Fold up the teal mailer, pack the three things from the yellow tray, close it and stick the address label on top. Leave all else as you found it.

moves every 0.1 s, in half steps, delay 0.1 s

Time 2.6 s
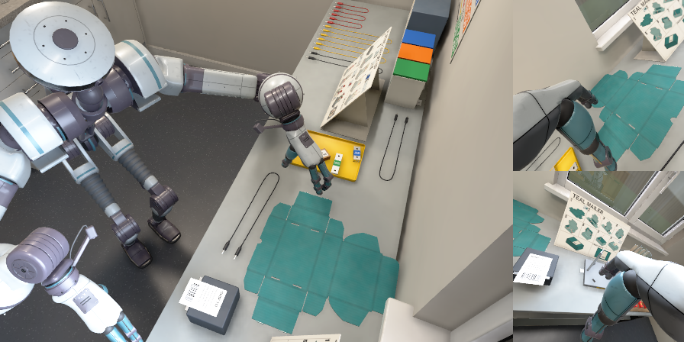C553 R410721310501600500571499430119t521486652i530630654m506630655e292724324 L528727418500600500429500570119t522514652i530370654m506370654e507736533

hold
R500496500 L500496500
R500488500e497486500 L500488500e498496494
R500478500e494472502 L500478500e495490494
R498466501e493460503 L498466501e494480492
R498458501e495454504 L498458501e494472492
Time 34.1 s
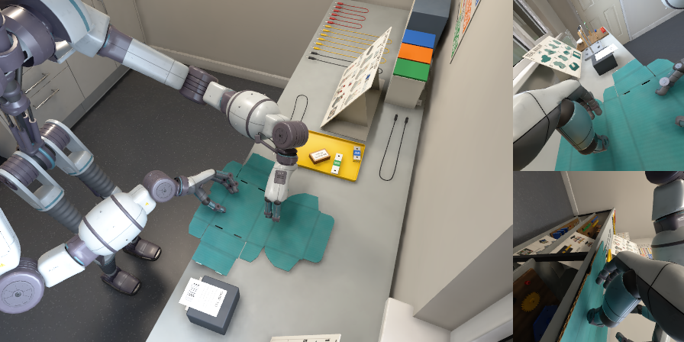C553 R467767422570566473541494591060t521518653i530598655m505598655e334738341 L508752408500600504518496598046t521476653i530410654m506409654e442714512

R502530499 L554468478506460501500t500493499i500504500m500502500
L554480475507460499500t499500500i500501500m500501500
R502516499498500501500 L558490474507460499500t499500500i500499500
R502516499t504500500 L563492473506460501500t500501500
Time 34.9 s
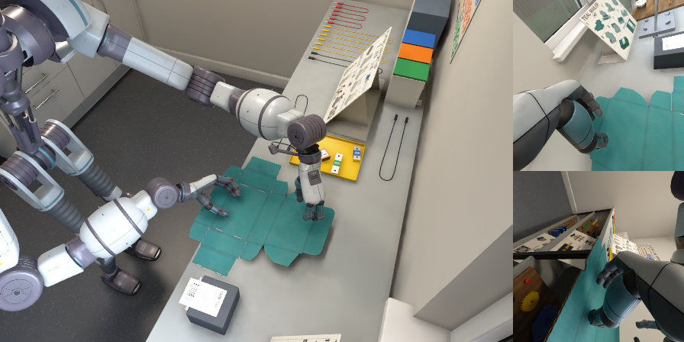C553 R468771422572563473541492591060t519518653i528598654m505598655e331739342 L531741398493599510463488592039t521472653i530412655m506412654e450704497

L558498474507458499500
Rt506499500i504501501 L557506475507458499500
Rt506500500 L551526477506460501500
Rt507500500 L543544481507460502500
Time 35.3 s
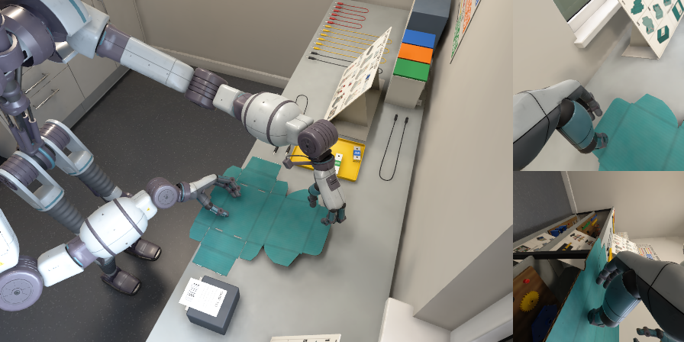C553 R468771422573563473541492591060t520518653i529598655m505598655e331739342 L542740393488599512438483577040t521472653i530412655m506412654e453698486

Ri504501501 L534568485505460503500
L528578488504462502500
Ri504502500 L518562493503474500500
Rt507500500
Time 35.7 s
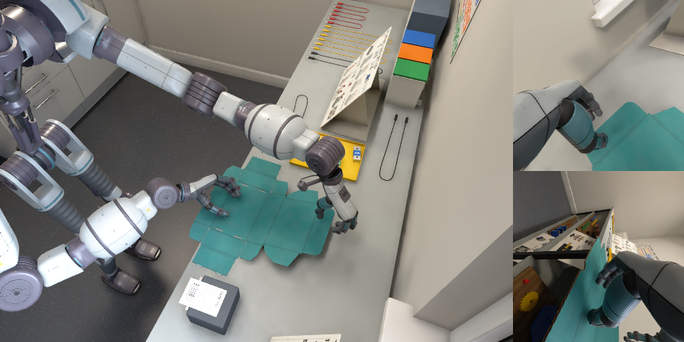C553 R468771422573563473541492591060t520518653i530597655m505598655e331739342 L549750390482598511420479556040t521472653i530412655m506412654e452694474

hold
L501504502
Rt507500501 L503504500502500499500
hold
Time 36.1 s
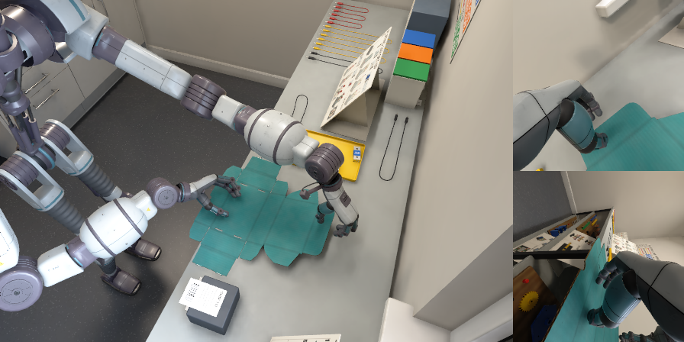C553 R468771422573563473541492591060t521517653i530598654m505598655e332739342 L550753390482598511417479552040t521472653i530412655m506412654e452694473

Rt508500501 L502502499
R500520500 L502520499501500502500
R500526500 L500558500504502505500
R500528500i503502501 L491572505503502507500
